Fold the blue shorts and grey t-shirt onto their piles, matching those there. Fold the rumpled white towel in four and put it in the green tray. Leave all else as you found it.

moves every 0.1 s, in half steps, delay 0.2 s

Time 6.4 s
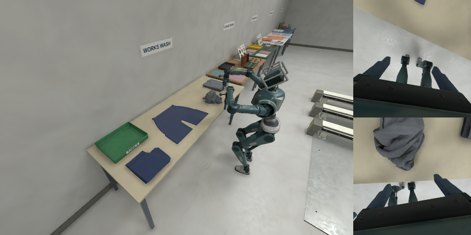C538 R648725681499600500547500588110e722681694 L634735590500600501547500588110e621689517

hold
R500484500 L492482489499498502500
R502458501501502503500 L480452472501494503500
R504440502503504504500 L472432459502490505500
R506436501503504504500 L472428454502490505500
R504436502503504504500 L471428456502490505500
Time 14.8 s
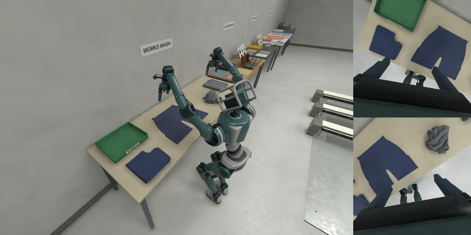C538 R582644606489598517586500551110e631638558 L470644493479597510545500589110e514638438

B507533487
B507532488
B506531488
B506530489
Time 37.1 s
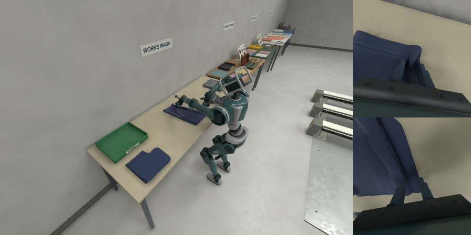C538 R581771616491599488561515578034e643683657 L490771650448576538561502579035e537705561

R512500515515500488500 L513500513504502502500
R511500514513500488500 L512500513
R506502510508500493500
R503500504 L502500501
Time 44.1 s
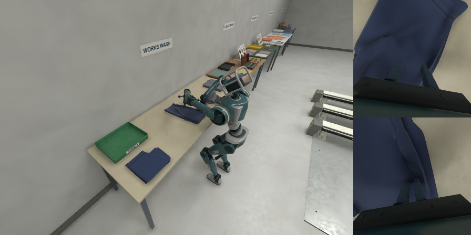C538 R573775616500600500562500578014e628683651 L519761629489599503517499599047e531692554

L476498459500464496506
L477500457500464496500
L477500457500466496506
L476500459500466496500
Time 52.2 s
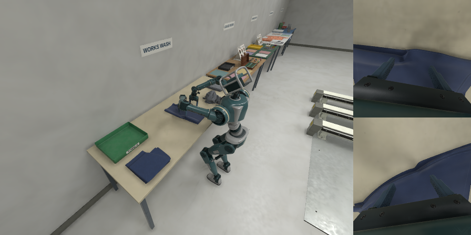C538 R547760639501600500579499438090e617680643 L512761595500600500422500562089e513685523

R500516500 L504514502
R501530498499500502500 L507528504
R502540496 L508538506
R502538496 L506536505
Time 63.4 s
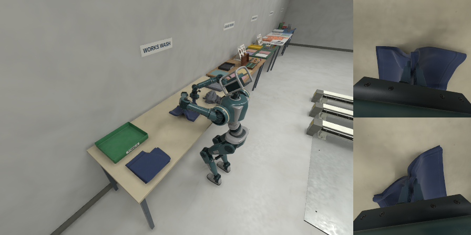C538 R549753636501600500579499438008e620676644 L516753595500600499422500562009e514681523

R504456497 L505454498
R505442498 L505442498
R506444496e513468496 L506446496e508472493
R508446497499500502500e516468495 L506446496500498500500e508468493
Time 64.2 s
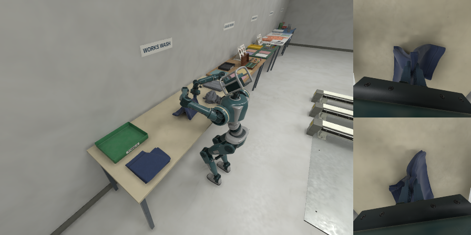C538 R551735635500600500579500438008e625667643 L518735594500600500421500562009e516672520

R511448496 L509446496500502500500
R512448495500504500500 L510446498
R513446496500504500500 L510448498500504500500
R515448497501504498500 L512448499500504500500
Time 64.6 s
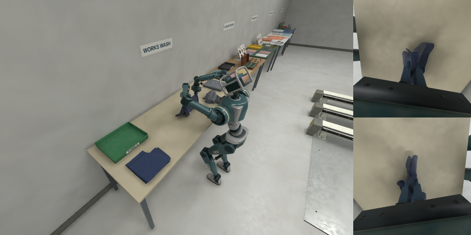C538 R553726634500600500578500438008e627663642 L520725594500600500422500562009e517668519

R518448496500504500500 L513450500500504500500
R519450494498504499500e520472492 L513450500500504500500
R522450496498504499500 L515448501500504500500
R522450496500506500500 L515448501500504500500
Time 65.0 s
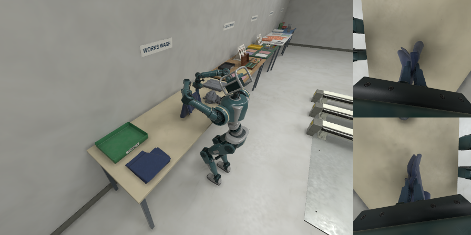C538 R556715633500600500576500435008e631658641 L522715593500600500423500564009e519664519

R522452496 L515454501500504500500e516476504
R513470497 L511470501
L504488500500502500500
R500500500
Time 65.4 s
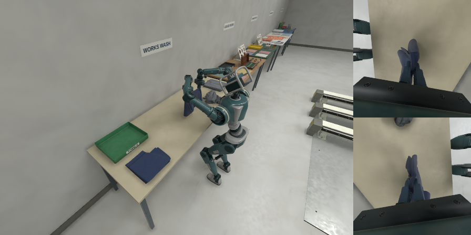C538 R561704632500600499574500433008e635653640 L525704594500600500425500566009e522660520

hold
hold
hold
hold
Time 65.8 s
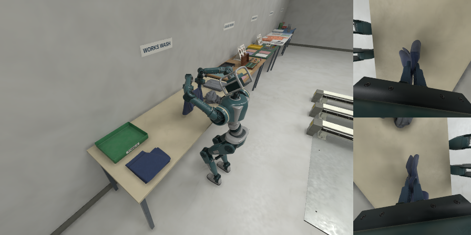C538 R561703632500600499574500433008e636653640 L526703594500600500426500567009e523659520

hold
hold
hold
hold
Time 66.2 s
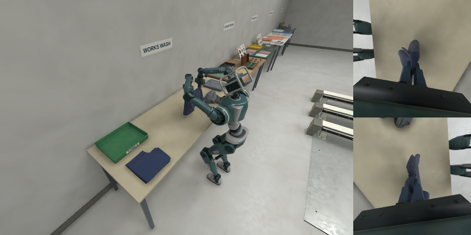C538 R561703632500600499574500433008e636653640 L526703594500600500426500567009e523659520

hold
hold
hold
hold
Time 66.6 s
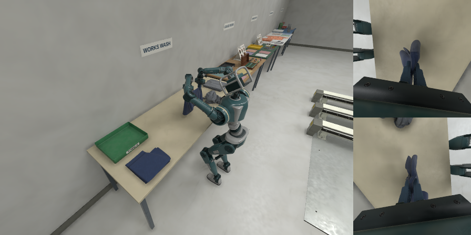C538 R561703632500600499574500433008e636653640 L526703594500600500426500567009e523659520

hold
hold
hold
hold
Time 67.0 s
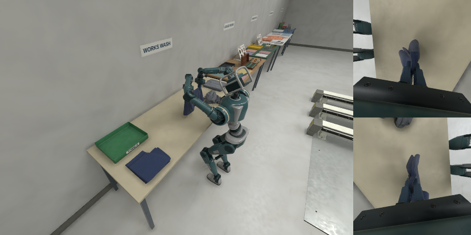C538 R561703632500600499574500433008e636653640 L526703594500600500426500567009e523659520

hold
hold
hold
hold
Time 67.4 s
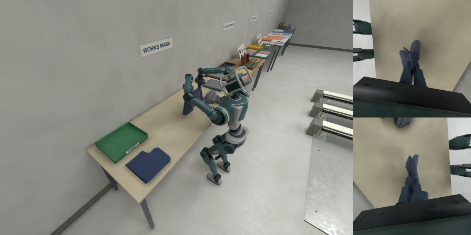C538 R561703632500600499574500433008e636653640 L526703594500600500426500567009e523659520

hold
hold
hold
hold
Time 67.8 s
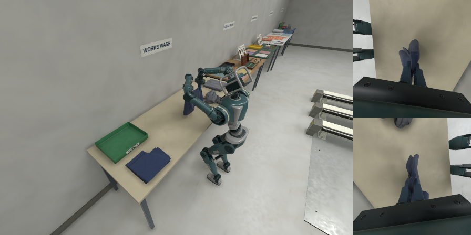C538 R561703632500600499574500433008e636653640 L526703594500600500426500567009e523659520

hold
hold
hold
hold
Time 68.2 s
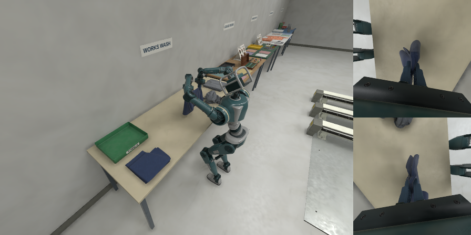C538 R561703632500600499574500433008e636653640 L526703594500600500426500567009e523659520

hold
hold
hold
hold
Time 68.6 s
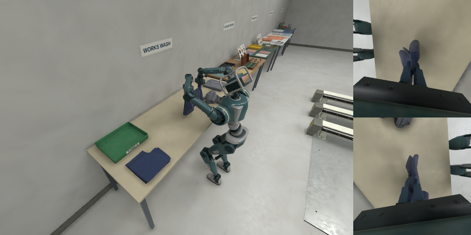C538 R561703632500600499574500433008e636653640 L526703594500600500426500567009e523659520

hold
hold
hold
hold
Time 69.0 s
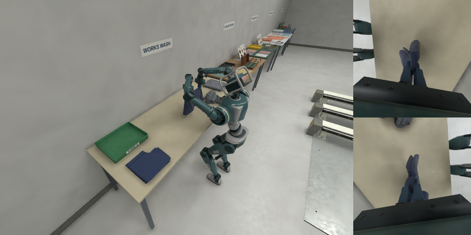C538 R561703632500600499574500433008e636653640 L526703594500600500426500567009e523659520

hold
hold
hold
hold
hold
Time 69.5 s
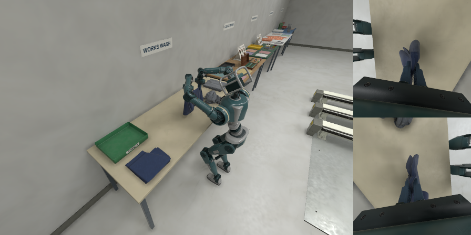C538 R561703632500600499574500433008e636653640 L526703594500600500426500567009e523659520

hold
hold
B500502500
B499504500
B499506500
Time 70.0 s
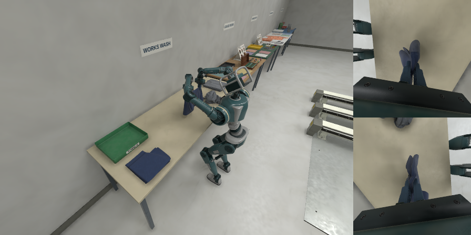C538 R561703632500600499574500433008e636653640 L526703594500600500426500567009e523659520

B499508501
B499510501
B498511501
B498513500
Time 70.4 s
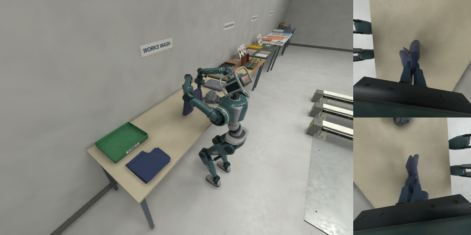C538 R559703629500600499574500433008e634653637 L524703591500600500426500567009e521659517

B498515501
B498517501
L498500499 B498518501
B497520501
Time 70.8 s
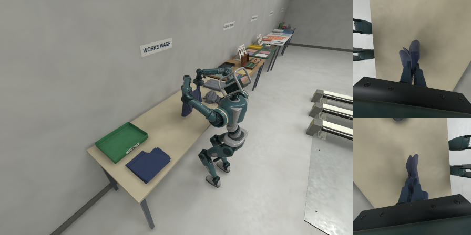C538 R555703624500600499574500433008e630653632 L520703585500600500426500567009e517659511

B497521501
B497523501
B497524502
B496526502
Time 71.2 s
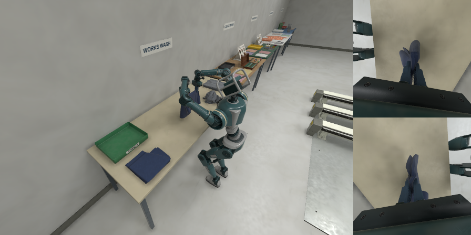C538 R550703616500600499575500433008e624653624 L515703578500600500425500567009e512659504

B496527502
B496529501
B496530502
B495532502
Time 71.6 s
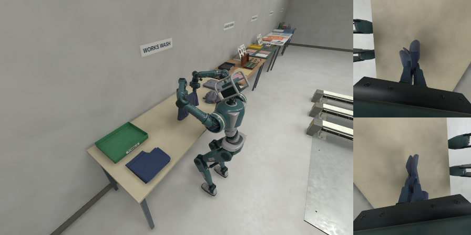C538 R543703606500600499575500434008e617653615 L508703567500600500425500566009e506659494

B495533502
B495534502
B496534502
B495535502
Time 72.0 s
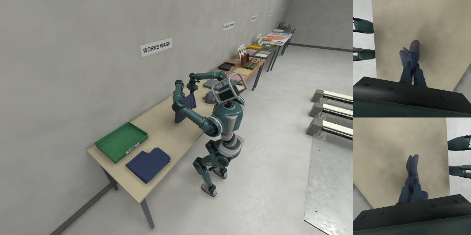C538 R534703594500600499575500434008e609653603 L500703555500600500425500566009e498659481

B495537502
B495538502
B495538502
B494539502
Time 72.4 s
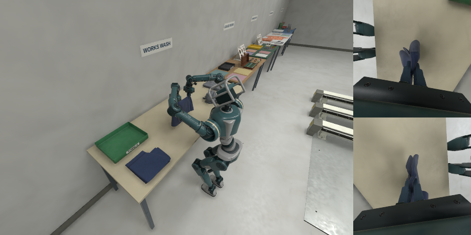C538 R526703583500600499576500435008e602653594 L492703543500600500424500565009e491659471

B494540502
B494540503
B494541503
B494541502
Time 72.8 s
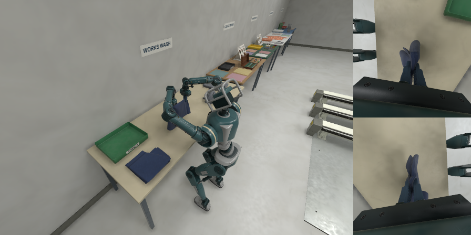C538 R516703568500600499576500435008e592653580 L482703529500600500424500565009e482659457

B495542502
B495542503
B494542503
B494542502
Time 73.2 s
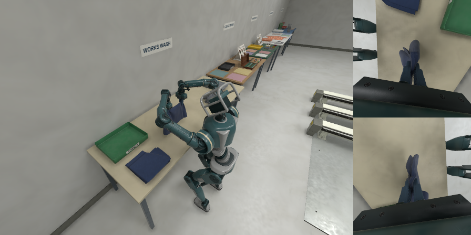C538 R504703551500600499577500436008e579653561 L471703511500600500423500564009e470659437

B494542502
B494542502
B494542503
B494542503
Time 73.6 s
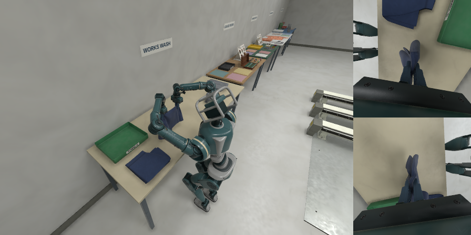C538 R494703535500600499577500436008e568653546 L460703495500600500423500564009e461659421

B494542503
B494541502
B494540502
B495539502
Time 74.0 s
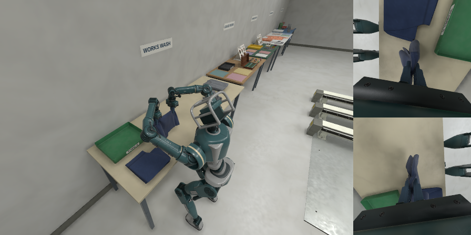C538 R485703521500600499578500437008e560653534 L452703481500600500422500563009e454659409

B495539502
B495539502
B494538502
B494537503
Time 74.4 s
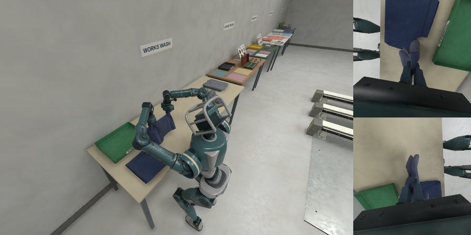C538 R475703507500600499578500437008e551653520 L442703466500600500422500563009e445659394

B495536502
B495535502
B495534502
B495533502
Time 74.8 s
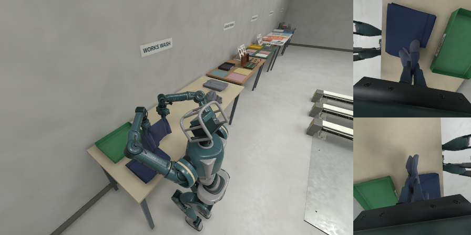C538 R465703491500600499578500438008e540653503 L433703450500600500422500562009e434659376

B496532502
B496531502
B496529502
B496528501
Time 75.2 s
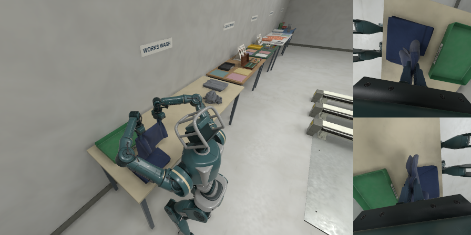C538 R459703480500600499579500438008e534653494 L426703439500600500421500562009e429659367

B496527501
B497525502
B497523502
B497522501
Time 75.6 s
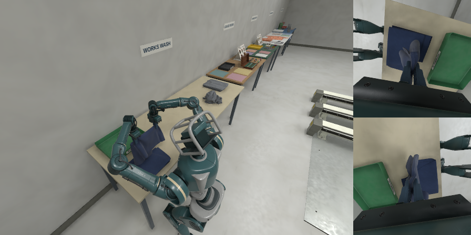C538 R451703468500600499579500439008e525653481 L419703427500600500421500561009e422659353

B497521501
B497519501
B498517501
B498515501
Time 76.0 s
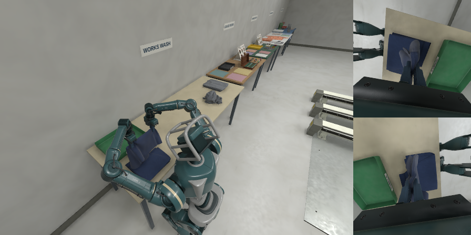C538 R447703461500600499579500439008e521653475 L415703420500600500421500561009e418659347

B498514501
B498512501
B499510500
B499508500
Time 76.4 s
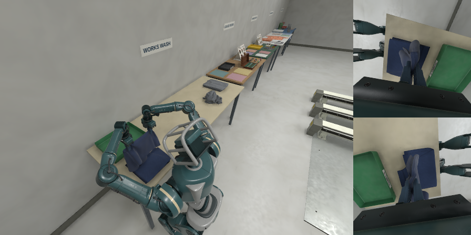C538 R444703455500600499579500439008e518653470 L412703414500600500421500561009e415659341

B499506500
B499505501
hold
hold
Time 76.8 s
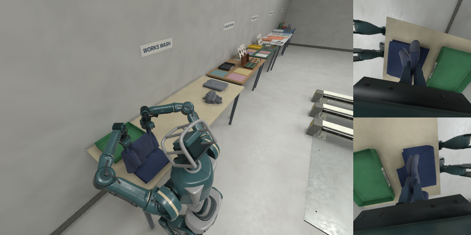C538 R442703453500600499579500439008e516653466 L410703411500600500421500561009e413659338

hold
hold
hold
hold
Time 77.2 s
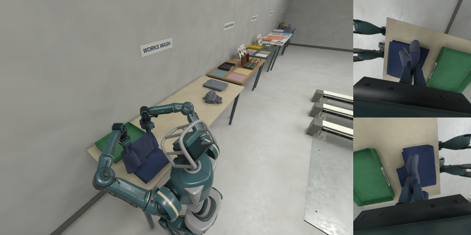C538 R442703452500600499580500439008e515653466 L410703411500600500421500561009e413659337

hold
hold
hold
hold
hold
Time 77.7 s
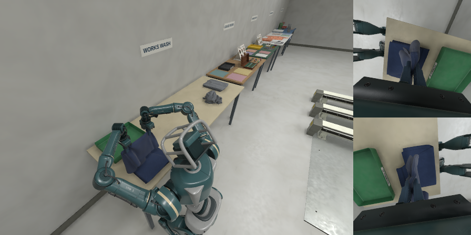C538 R442703452500600499580500439008e515653466 L410703411500600500421500561009e413659337

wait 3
R489500526502500501500 L489500526501500503500
R480500553503500504500 L478500552503500504500
R475502563504502504500 L474502565504502504500
R476500560504502504500 L474500561504502504500
R476500551504500504500 L477498554504500504500
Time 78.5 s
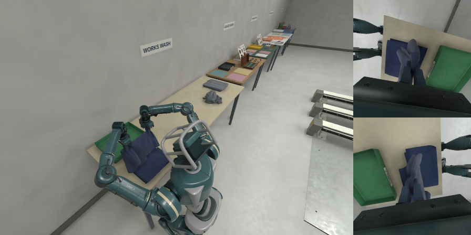C538 R439703459498600500579502439008e514655467 L407703418498600501421498561009e414660345

R476500551505500507500 L477500549505500507500
R476502548505500507500 L476502548505500507500
R477500542506502505500 L476502544504500506500
R477500537504502504500 L476502539504502504500
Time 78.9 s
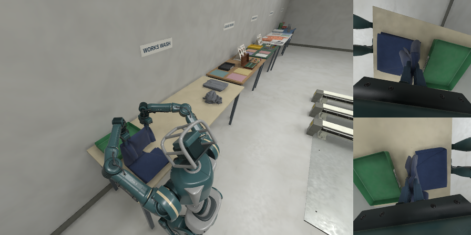C538 R434703470494600504579507439008e511658467 L402703429494600504421493561009e417662356

R476502535504500504500 L476502535504502504500
R476502530504500504500 L476502530505500507500
R476504526505500507500 L477504527505500507500
R477514524507500508500 L475514523505500507500
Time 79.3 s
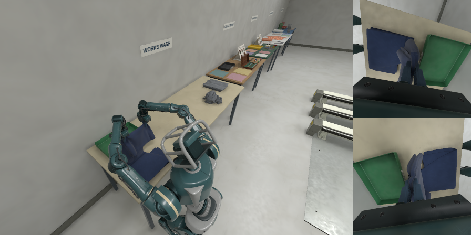C538 R429704478492599506578510439008e508660466 L397704437492599507422490561009e420664362

R475528523507500508500 L475526523507500508500
R478540516507500508500 L478538516507500508500
R487544509507500508500e508506511 L487544509507500508500
R497544501505500507500e516502513 L496544503505500507500
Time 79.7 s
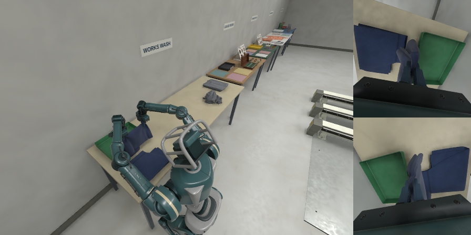C538 R424707483487599510578517439008e505663466 L392707442487599510422483561009e421667366

R506540496504500506500 L505540498504500506500
R513536491504500506500 L512538490504500504500
R518534487 L517536484504500504500e481492466
R526534480503500504500 L524534479504500504500
